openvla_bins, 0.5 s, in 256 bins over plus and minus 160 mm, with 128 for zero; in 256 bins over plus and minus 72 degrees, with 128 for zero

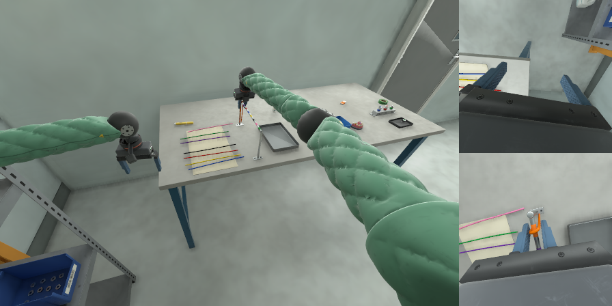R 74 -282 1119, -8 51 86, 97 -17 19, 23. L -339 64 739, 0 74 67, -99 8 -9, 110. Head -7 42. Camera 702, 0 -74 -67

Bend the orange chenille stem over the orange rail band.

128 128 129 128 128 128 111 128 128 128 128 128 128 255 128 128
